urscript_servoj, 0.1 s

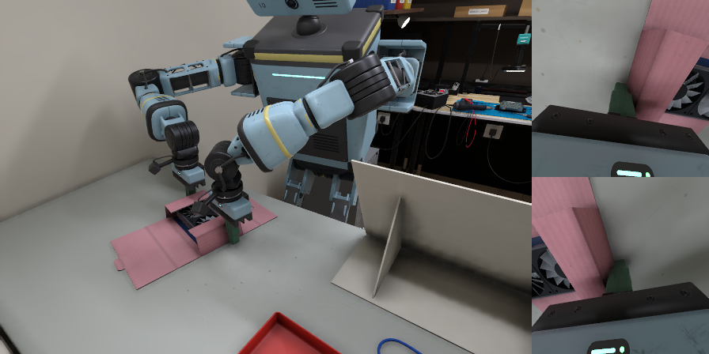R joints 106 45 -101 112 -101 77 -90, 445 -201 12, 1 -1 -100, -35 -94 1, 0. L joints 121 2 -124 76 109 -61 45, 520 4 15, 0 2 -100, -36 -93 -1, 0. Torso joints 444. Base. Camera 974 383 497, -75 -46 -48, -51 86 -4
servoj([1.8470, 0.7807, -1.7704, 1.9535, -1.7715, 1.3513, -1.5789]) # right
rq_move(255) # right
servoj([2.1171, 0.0334, -2.1630, 1.3224, 1.9020, -1.0720, 0.7895]) # left
rq_move(255) # left
set_torso([0.444])
set_base([0.000, 0.000, 0.0000])

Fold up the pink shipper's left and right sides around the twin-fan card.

servoj([1.8534, 0.8276, -1.7969, 2.0728, -1.7966, 1.3419, -1.3936]) # right
servoj([2.1140, 0.0156, -2.1414, 1.3506, 1.8862, -1.0640, 0.7230]) # left
rq_move(254) # left
